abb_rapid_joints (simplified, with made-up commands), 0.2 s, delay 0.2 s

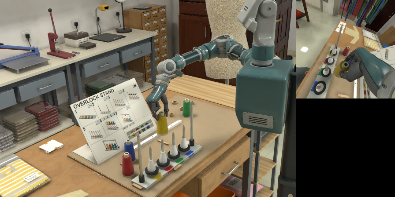R joints 93 48 -100 104 115 -49 -16, 475 -31 223, -26 10 -96, 39 92 -1, 22, tips 15 21 124, 15 70 125, 7 45 62, -10 42 56, -22 42 51. Torso joints 767. Base. Camera -174 1250 941, 44 -80 -40, -89 -46 -6
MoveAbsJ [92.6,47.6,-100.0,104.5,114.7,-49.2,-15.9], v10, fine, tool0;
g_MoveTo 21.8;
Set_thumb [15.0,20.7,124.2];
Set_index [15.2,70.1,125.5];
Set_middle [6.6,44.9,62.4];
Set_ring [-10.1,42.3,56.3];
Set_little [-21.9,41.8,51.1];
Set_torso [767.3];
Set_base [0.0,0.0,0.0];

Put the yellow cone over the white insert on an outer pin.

MoveAbsJ [97.0,34.3,-100.8,101.7,109.8,-45.0,0.2], v300, fine, tool0;
g_MoveTo 6.8;
Set_thumb [16.2,38.5,120.3];
Set_index [17.3,53.6,121.4];
Set_ring [-10.6,41.8,56.8];
Set_little [-21.5,41.9,51.2];
Set_base [0.0,0.1,0.0];
